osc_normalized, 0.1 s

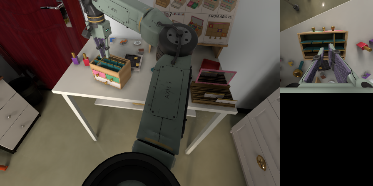R 809 63 162, -2 -3 -100, 61 79 -3, 13. Base. Camera 232 -11 542, 63 -10 -77, -16 -99 0

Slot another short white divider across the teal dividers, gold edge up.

[-0.063, -0.124, 0.006, -0.001, -0.002, -0.067, 0.78, 0.000, 0.000, 0.000]
